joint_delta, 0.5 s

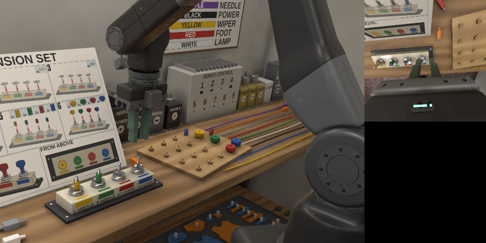R joints -41 38 93 0 49 8, 454 252 112, -1 0 -100, 54 -84 0, 23. Torso joints 462. Base. Camera -448 431 492, 90 -28 -34, -25 -96 11

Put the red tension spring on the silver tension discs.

R639530440495529364500 B500500500
